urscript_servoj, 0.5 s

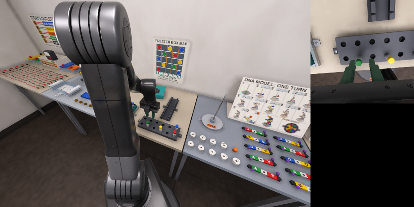R joints 26 21 108 0 51 24, 354 -214 905, 1 0 -100, -76 -65 -1, 31. Torso joints 395. Base. Camera -94 -37 1443, 67 -32 -67, -43 -90 0
servoj([0.4519, 0.3674, 1.8828, 0.0084, 0.8846, 0.4113])
rq_move(184)
set_torso([0.395])
set_base([0.000, 0.000, 0.0000])

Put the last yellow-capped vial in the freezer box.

servoj([0.6539, 0.3470, 1.9756, 0.0018, 0.8144, 0.2133])
